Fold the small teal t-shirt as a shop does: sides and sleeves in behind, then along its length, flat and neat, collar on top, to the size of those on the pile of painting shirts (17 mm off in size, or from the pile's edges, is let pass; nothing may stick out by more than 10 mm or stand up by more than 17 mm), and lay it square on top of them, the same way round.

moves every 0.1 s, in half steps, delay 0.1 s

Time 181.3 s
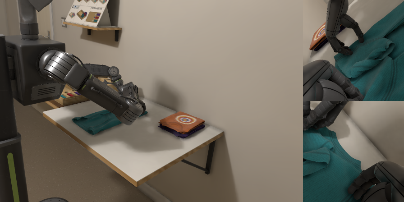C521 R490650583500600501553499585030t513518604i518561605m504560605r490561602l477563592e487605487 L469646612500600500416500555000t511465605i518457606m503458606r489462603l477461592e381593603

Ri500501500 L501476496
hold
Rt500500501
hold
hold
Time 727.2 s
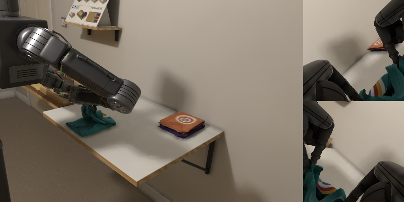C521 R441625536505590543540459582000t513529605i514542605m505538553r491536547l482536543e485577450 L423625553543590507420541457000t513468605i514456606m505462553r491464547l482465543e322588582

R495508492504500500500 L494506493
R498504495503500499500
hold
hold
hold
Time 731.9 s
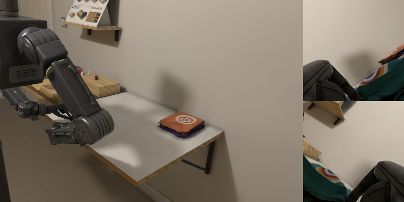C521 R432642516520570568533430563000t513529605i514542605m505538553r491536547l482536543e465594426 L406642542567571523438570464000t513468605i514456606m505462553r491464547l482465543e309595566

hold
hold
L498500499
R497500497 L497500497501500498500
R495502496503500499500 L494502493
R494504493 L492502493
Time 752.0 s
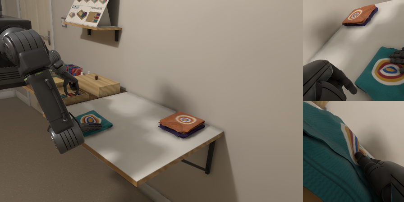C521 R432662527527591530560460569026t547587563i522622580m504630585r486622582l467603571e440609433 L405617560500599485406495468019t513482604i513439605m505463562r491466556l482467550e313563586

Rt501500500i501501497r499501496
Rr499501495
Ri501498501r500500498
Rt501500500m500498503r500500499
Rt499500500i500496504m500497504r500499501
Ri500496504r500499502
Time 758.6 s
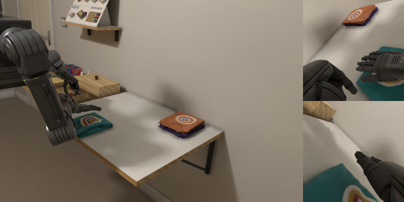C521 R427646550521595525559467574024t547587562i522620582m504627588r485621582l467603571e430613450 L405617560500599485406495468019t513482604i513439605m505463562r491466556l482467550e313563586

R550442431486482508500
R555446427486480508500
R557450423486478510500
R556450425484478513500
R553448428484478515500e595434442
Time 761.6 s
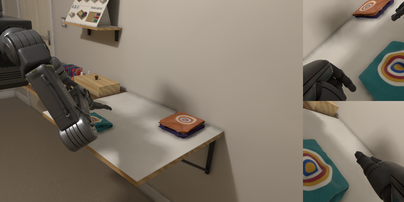C521 R444634522509598518549480585023t547587562i522620582m504627589r485621582l467603571e453598422 L407625563506598482412497453027t513488604i513434605m505463562r491466556l482467550e313568584

R467564507516520485500 L503534508500482496500
R468562505516518487500 L504534506499482497500
R468558505515516489500 L504536506497480497500
R471556504512516490500 L504536506498480495500
R473550503512514492500 L505536504498480495500
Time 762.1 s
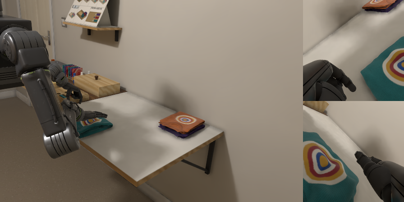C521 R439646524521594526557467575023t547587562i522620582m504627589r485621582l467603571e440606422 L408632565510598482418498442027t513488604i513434605m505463562r491466556l482467550e314573582

R476542502509512493500 L506536502500480496500
R483534500 L506536502500480496500
R492526499 L506538502500482496500
R496526499 L506536500499486497500e511522489
R498526499 L505536498499488497500e512520490
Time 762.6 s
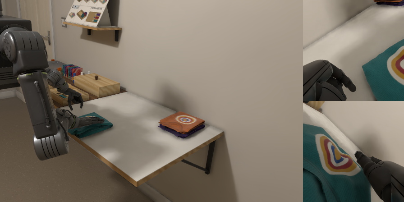C521 R436653525526592529560461570023t547587562i522620582m504627589r485621582l467603571e431610423 L409640566515597483427500432027t513488604i513434605m505463562r491466556l482467550e315579579

R498528499 L506534496501490498500
R499528497 L504534495501492498500
R499528497 L505532493
R499528497 L505530493
R501526498 L505528493
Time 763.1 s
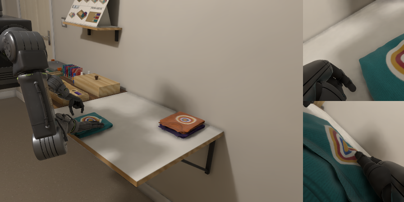C521 R436659525526592529560461570023t547587562i522620582m504627589r485621582l467603571e430610424 L411646565517597483430500428027t513488604i513434605m505463562r491466556l482467550e316583577

R501522498 L504526495
Rm500503496
Rm500503496 L501508496
hold
R501504498499500502500m500502496
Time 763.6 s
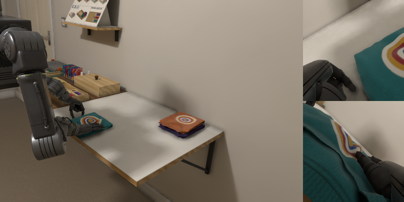C521 R436662525526592530560460570025t547587562i523621580m504629586r485621582l467603571e429611424 L411650564518597483431500428027t513488604i513434605m505463562r491466556l482467550e318585575

Rm500502496
Rm500502495
Rm499502495
Ri500498502m499502495
Rt500500501m499502494
Ri499498503m500502494
L501500498
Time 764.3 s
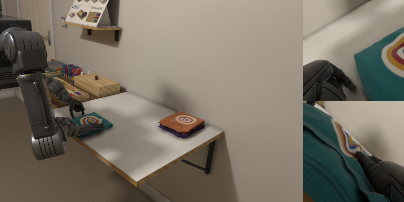C521 R436662525526592530560461570027t547587562i523621580m503632581r485621582l467603571e429611424 L411650564518597483431500428027t513488604i513434605m505463562r491466556l482467550e318585575

Rt499500500i499497504m500497505 L504500495
L505498493
Ri499497503m500497506 L508498490
Ri499497503m500498503 L508498490
Rt501500500i499497503m501498503 L511496489
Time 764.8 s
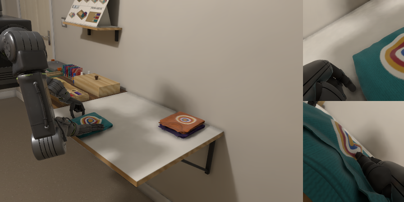C521 R436662525526592530560461570026t546587563i523621581m503630584r485621582l467603571e429611424 L412650564518597483431500428027t513488604i513434605m505463562r491466556l482467550e318586575

L511496487
Ri499497504m501498503 L511494487
L511494487
Ri499496504 L511492487
Rm500499501 L514492486
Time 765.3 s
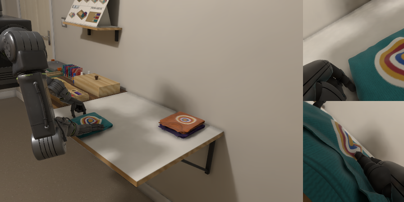C521 R436662525526592530560460570026t547587562i523621581m504630585r485621582l467603571e429611424 L414650562518597483431500428027t513488604i513434605m505463562r491466556l482467550e320587574

L514492486
Rm500498501 L512492485
Rm500497502 L511494487
Rt499500500 L512494485
L512496485
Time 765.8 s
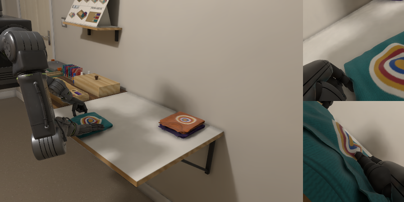C521 R436662525526592530560460570025t547587562i523620581m503629585r485621582l467603571e429611424 L417648559518597483431500428027t513488604i513434605m505463562r491466556l482467550e323588574

Rm500498503 L511498487
L511498489
Rm501498503 L508498490
Rt501500500 L508498490
L507498492e512500502
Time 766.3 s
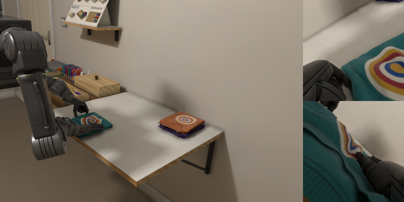C521 R436662525526592530560460570024t546587562i523620581m504629586r485621582l467603571e429611424 L419648557518597483431500428027t513488604i513434605m505463562r491466556l482467550e325589573

hold
L501500496
hold
hold
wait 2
Rt500499500m500499502 L497498503
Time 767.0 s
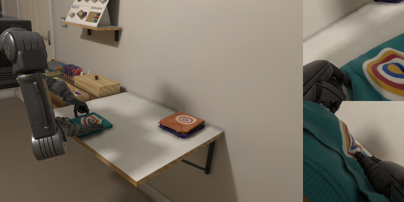C521 R436662525526592530560460569025t547587562i523620581m504629586r485621582l467603571e429611424 L420648556518597483431500428027t513488604i513434605m505463562r491466556l482467550e326589573

Ri499498503 L493498506
L488498508
Rm501500500 L485498511
Rt498501501i499497504 L484498513
L484498515
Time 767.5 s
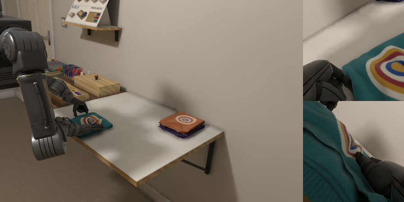C521 R436662525526592530560460569026t547587562i522621581m504630585r485621582l467603571e429611424 L418648558518597483431500428027t513488604i513434605m505463562r491466556l482467550e325589574

Rt499501500i499497503m500499500 L481498516
Ri499497503m500499500 L481498516
Rt501500500m500499499 L481498516
R499502497i499497503m500500499 L484498515
R499490497m500500498e510498502 L484498513
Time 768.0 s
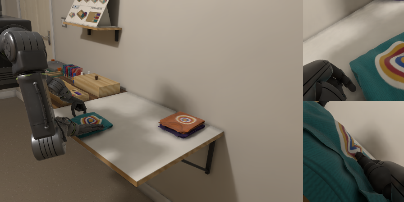C521 R436662525526592530560460569024t547587563i522620583m504629586r485621582l467603571e429611424 L415648561518597483431500428027t513488604i513434605m505463562r491466556l482467550e321587575

R499476497i499497502m500500498 L488496510
R501460496t501500500i500497501m500501496 L488490508500502500500
R501450496497498503500i500501496m500503494 L490482505501506503500
R504440495497496503500i501502495m500502497 L488474504501510503500
R505434493494494504500t499500500i501503497m500500501 L486468503500512504500
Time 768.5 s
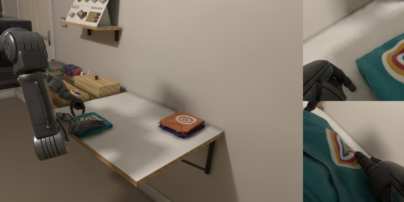C521 R436656524525592529560461570024t548587563i522617584m504629583r485621582l467603571e431610423 L412646563517597483429500429027t513488604i513434605m505463562r491466556l482467550e318585576

R510432491492490505500i500501500 L487464506501514503500
R514432490489488507500i500500501 L485460505502516505500
R519432488486484508500i500501500e560472495 L486456503502518505500
R524432488486482510500e570466496 L486454503502520505500
R526432486483478511500i500501499 L485452499502520505500
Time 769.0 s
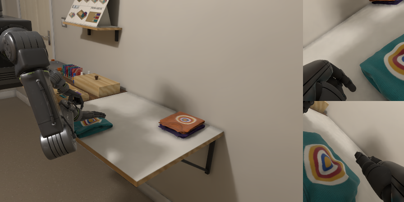C521 R438643523519595525556469577025t546587563i522620582m504629586r485621582l467603571e438607421 L409639565512598483423499437027t513488604i513434605m505463562r491466556l482467550e316579579

R529434485482478513500 L486452497502522505500e490458520
R529436485482476514500 L488450491502522505500e493460519
R530438483481476516500 L490450492502522505500e493460519
R529442485480476518500 L492450488503522503500
R526444486482478519500 L492450488503522503500
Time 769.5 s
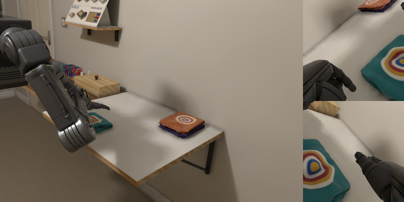C521 R444631520508599515546483587025t547587563i522620581m504629586r485621582l467603571e452598421 L407630564507598483414497448027t513488604i513434605m505463562r491466556l482467550e314571583

R526446488483480522500 L492454486503522503500
R523448490486482520500 L493456485501520503500
R521452491486484520500 L495458485500518504500
R518456492488484519500 L495462485501518503500
R516462491489486517500 L497466486503516503500
